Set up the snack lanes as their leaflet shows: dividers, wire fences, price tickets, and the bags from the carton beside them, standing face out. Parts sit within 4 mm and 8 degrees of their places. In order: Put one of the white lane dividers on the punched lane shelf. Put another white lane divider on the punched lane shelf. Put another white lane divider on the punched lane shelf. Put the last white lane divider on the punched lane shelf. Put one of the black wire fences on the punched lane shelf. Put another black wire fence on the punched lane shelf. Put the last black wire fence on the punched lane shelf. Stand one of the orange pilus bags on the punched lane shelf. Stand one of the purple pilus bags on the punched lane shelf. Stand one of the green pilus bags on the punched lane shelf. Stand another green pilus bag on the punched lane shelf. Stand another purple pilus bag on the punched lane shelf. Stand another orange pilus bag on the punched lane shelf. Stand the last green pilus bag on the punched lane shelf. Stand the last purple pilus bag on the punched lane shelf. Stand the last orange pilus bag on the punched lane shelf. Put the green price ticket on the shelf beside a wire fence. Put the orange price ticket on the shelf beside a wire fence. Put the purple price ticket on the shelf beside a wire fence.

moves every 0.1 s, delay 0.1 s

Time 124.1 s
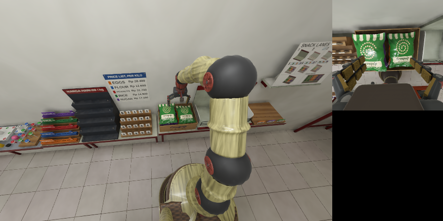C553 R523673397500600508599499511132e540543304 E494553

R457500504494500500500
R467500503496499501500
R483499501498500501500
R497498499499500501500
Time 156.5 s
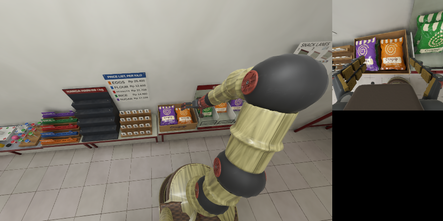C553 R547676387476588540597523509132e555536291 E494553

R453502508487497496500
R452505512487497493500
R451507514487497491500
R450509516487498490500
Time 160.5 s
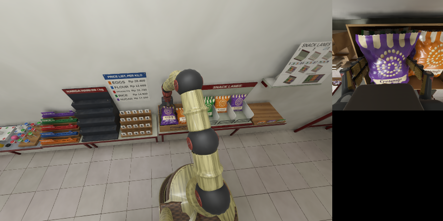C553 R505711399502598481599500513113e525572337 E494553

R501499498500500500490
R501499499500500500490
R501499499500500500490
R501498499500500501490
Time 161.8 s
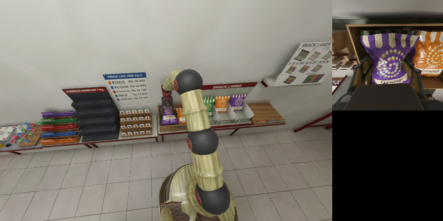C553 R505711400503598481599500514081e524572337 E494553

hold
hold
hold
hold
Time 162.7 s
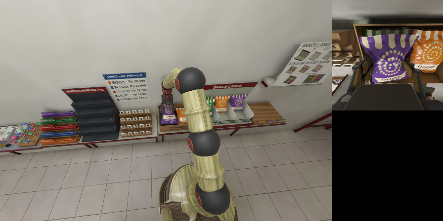C553 R505702399502598481599500514083e525568333 E494553

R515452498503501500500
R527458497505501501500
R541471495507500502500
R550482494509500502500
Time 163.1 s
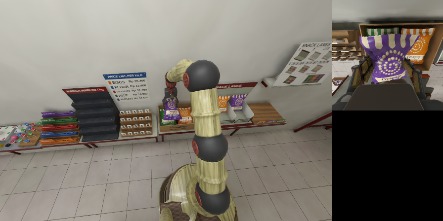C553 R513684399501599488599501513086e531556324 E494553

R554488493510501501500
R554488494511501501500
R554489494511501501500
R554489494510501501500
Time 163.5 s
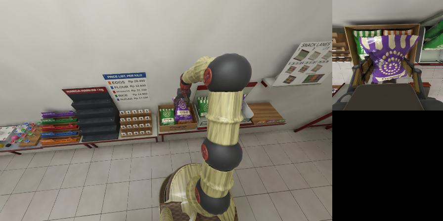C553 R536679396498600503599502512083e542546312 E494553

R554489493510501501500
R555489493511501501500
R555488493511501501500
R554488493511500501500
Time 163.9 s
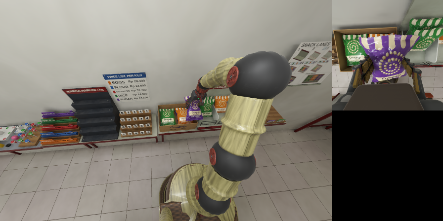C553 R556676394495598517599503511083e553540302 E494553

R554490494511500501500
R554491496511501500500e521496491
R554492498511501500500e521498495
R554493500511501500500e523502498
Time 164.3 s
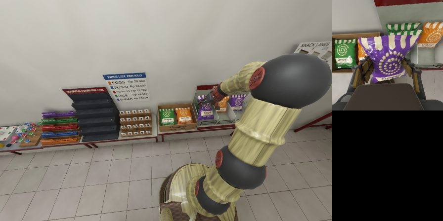C553 R582672393492593536599504511083e561538294 E494553

R554496502511501500500e525506501
R554497505512501500500e527509504
R554498508512500500500e529511507
R553498511512500500500e531514510
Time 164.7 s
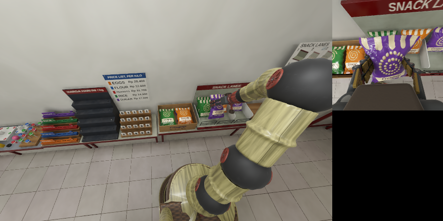C553 R606671395491585552599504511083e572539294 E494553

R552499512512501499500e532516511
R551500512512501499500e533518511
R551499513513500500500e535521511
R551499513513500500500e535524512
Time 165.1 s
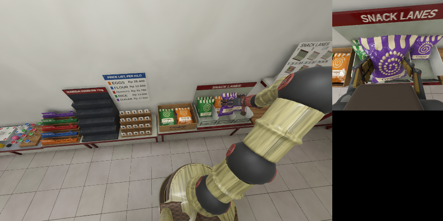C553 R629671401491575566599503511083e585545297 E494553

R551499513513500500500e536525511
R550499513513501500500e537528511
R550499513513501500500e537530510
R550500513513500499500
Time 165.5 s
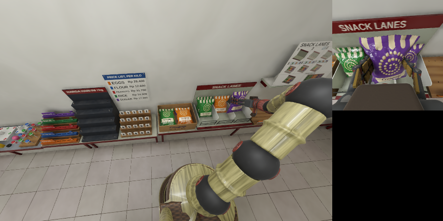C553 R652672407490561578599502511083e600555301 E494553

R549501514513500500500
R544505515513501500500
R528513516512501500500
R510518516510500500500
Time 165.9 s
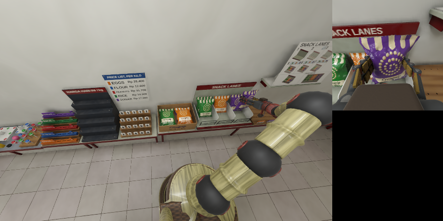C553 R673675414490546588599500511083e615570304 E494553

R500512510506500500500
R497502503
hold
hold
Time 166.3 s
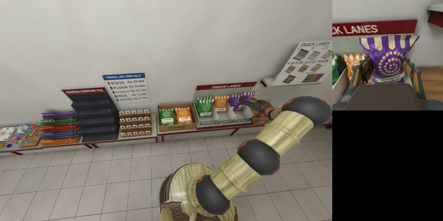C553 R674679417490540591599500511083e620579307 E494553

hold
hold
R498499500501500500500
R497498499
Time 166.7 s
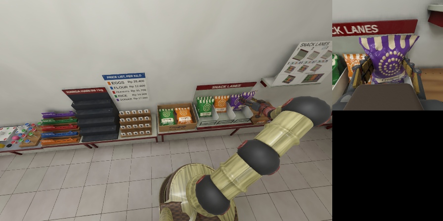C553 R674679417490539591599500511083e621579307 E494553

R497497499
hold
hold
hold
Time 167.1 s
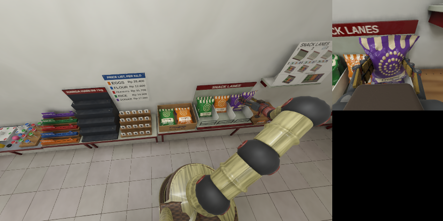C553 R674679418490539592599500511083e620579308 E494553

hold
hold
hold
hold
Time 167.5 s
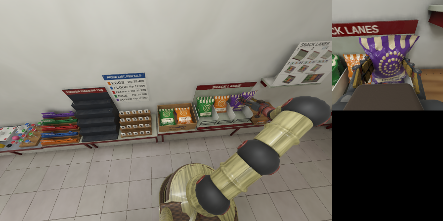C553 R674679418490539592599500511083e620579308 E494553

R498511500500503500500
R498525501501507499500
R496533502501508499500
R497532503501507499500
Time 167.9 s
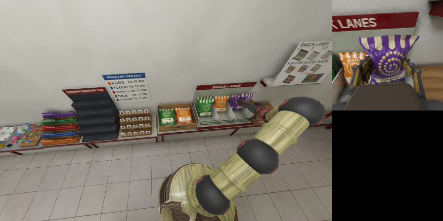C553 R674687419496538592600499504083e621581309 E494553

R498530502501505499500
R498527501500503499500
R498522502498501499500
R498516504496500499500
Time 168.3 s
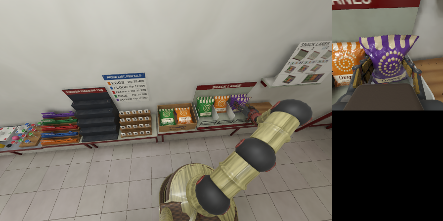C553 R673701420502538592600498498083e622590314 E494553

R497511507493500499500
R497506509492501499540
R499501506495501499540
R499499501498500500540
